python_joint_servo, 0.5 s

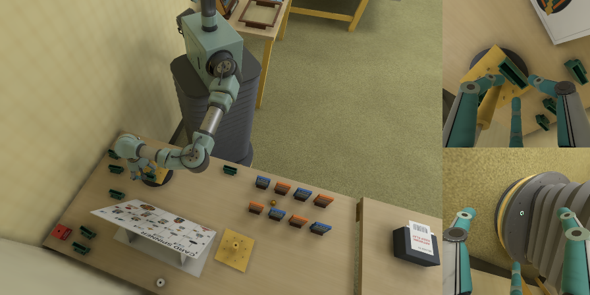R joints -20 37 -57 45 -55 32 37, -78 -313 407, -12 48 -87, 42 82 39, 142, tips 0 -82 147, 71 41 147, -71 41 147. L joints 68 46 -77 94 -137 105 47, 512 274 837, 0 -3 -100, 83 56 -2, 46, tips 0 31 147, 27 -15 147, -27 -15 147. Torso joints 363. Base. Camera 388 877 1820, -23 -48 -85, -90 44 -1
right.servo_j([-0.352, 0.640, -0.990, 0.789, -0.959, 0.553, 0.646])
right.gripper.move(0.142)
right.move_thumb(0.000, -0.082, 0.147)
right.move_index(0.071, 0.041, 0.147)
right.move_middle(-0.071, 0.041, 0.147)
left.servo_j([1.192, 0.806, -1.344, 1.636, -2.394, 1.837, 0.816])
left.gripper.move(0.046)
left.move_thumb(0.000, 0.031, 0.147)
left.move_index(0.027, -0.015, 0.147)
left.move_middle(-0.027, -0.015, 0.147)
torso.move(0.363)
base.move(0.000, 0.000, 0.000)

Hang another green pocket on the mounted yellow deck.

left.servo_j([1.359, 0.694, -1.496, 1.578, -2.298, 1.749, 0.061])
left.move_middle(-0.027, -0.016, 0.147)
